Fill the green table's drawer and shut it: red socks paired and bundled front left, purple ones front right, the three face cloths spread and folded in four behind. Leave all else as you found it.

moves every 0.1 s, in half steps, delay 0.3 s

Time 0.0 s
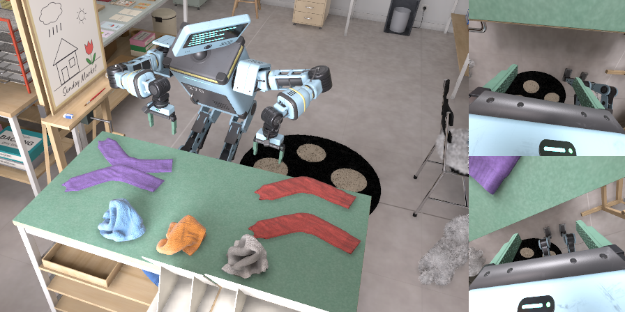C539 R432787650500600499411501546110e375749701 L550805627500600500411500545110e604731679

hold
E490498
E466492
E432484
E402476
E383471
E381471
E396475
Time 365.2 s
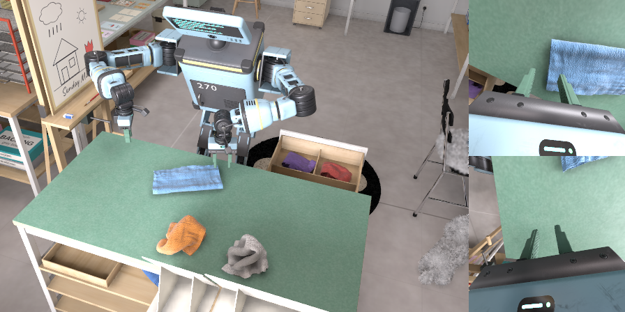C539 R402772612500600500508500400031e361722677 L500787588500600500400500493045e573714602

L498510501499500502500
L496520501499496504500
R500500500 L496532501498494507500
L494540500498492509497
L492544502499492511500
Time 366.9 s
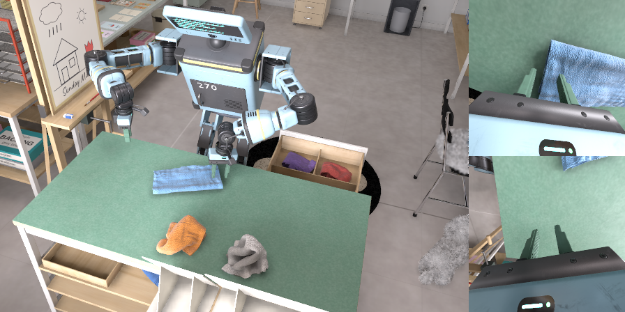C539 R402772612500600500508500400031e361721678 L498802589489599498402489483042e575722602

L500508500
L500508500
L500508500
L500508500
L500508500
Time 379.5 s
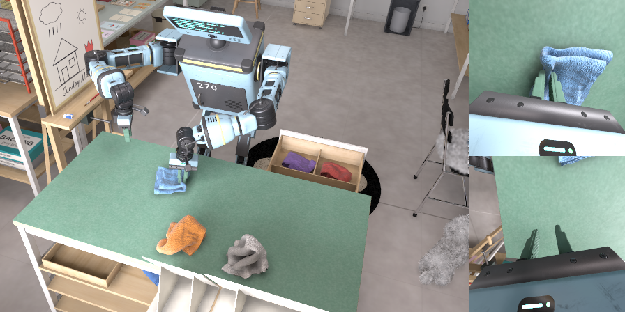C539 R402772612500600500508500400031e361721678 L460803580490599499401490496010e537729601

L490486503501502498500
L484468503501502496500
L481454499502502493500
L483448499502502493500
L485446500500504494500
L490446501500506494500
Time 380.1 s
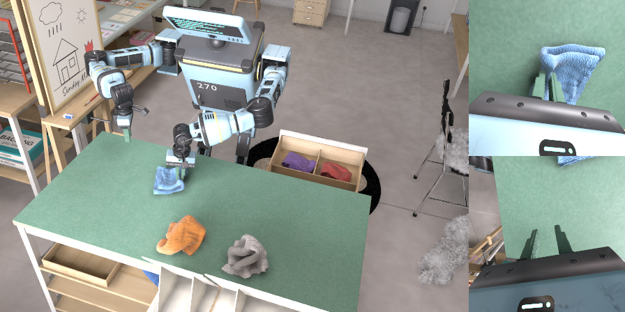C539 R402772612500600500508500400031e360721678 L458798580492600500400492497009e534728602

L494446500499506496500e483466505
L494446500499506498500
L494444500499506498500
L494444500501506496500
L496446499501506496500
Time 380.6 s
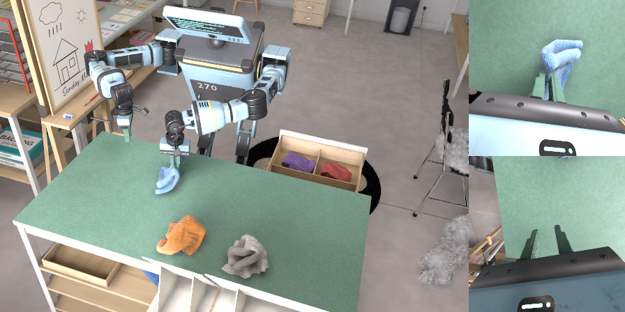C539 R402772612500600500508500400031e361721678 L454783580497600500400497502009e528720604

L496444501499508498500
L498446501499506498500
L500456500499506498500
L500470500e495480506
L500484500e495488504
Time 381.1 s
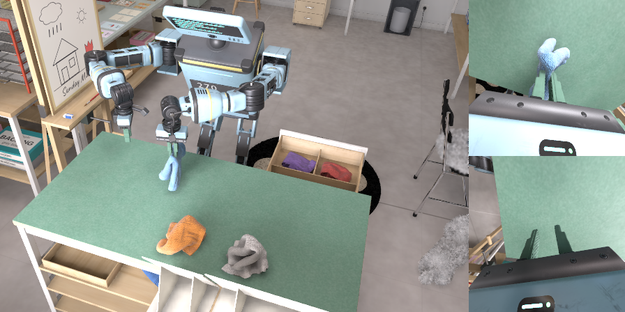C539 R402772612500600500508500400031e361721678 L453769580499600501400499507009e525713605

Le498494501
hold
hold
L500500500
hold
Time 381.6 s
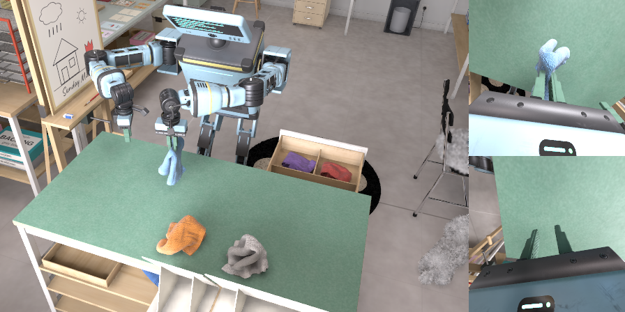C539 R402772612500600500508500400031e361721678 L453762580500600500400500509009e524709607

hold
hold
hold
hold
hold
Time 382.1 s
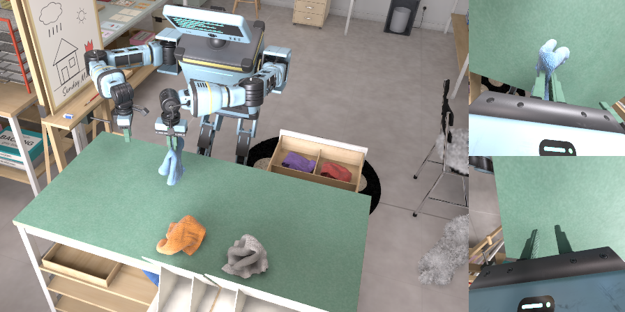C539 R402772612500600500508500400031e361721678 L453762580500600500400500509009e524708607

hold
hold
hold
hold
hold
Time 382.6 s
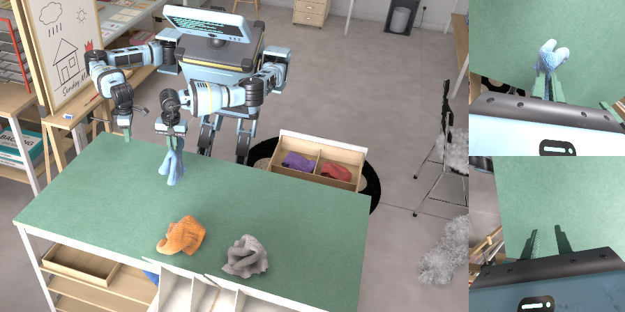C539 R402772612500600500508500400031e361721678 L453762580500600500400500509009e524708607

hold
hold
hold
hold
hold
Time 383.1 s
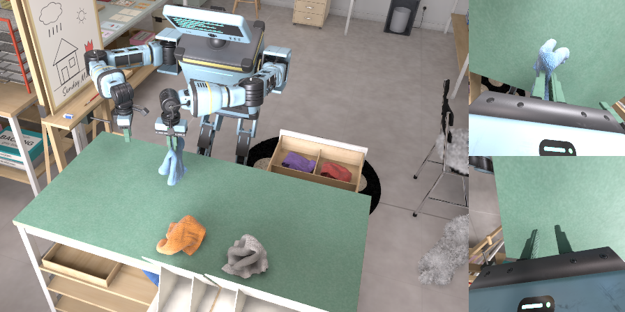C539 R402772612500600500508500400031e361721678 L453762580500600500400500509009e524708607

hold
hold
hold
hold
hold
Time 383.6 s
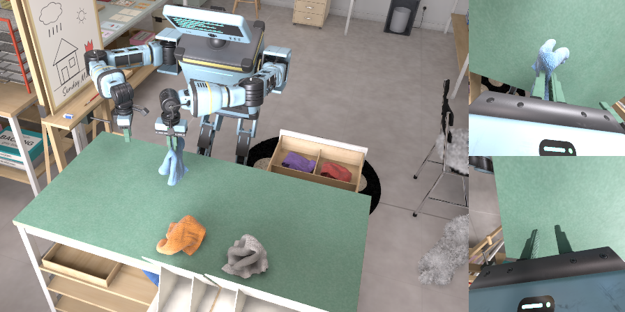C539 R402772612500600500508500400031e361721678 L453762580500600500400500509009e524708607

hold
hold
L520498503500502500500
L542498507500504500500
L565498508498504501500
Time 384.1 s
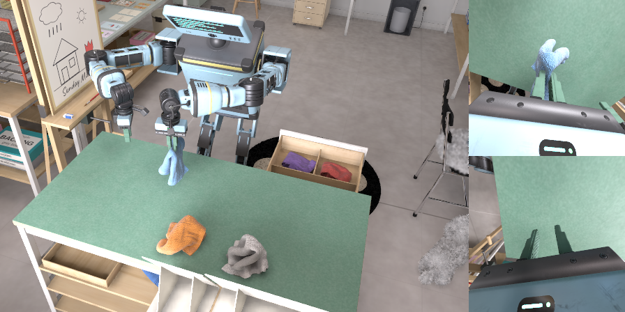C539 R402772612500600500508500400031e361721678 L453762580500600500400500509009e524708607

L582498509498506499500e589486482
L589496512
L589496513499504498500
L587494512498506501500
L589498513498506501500
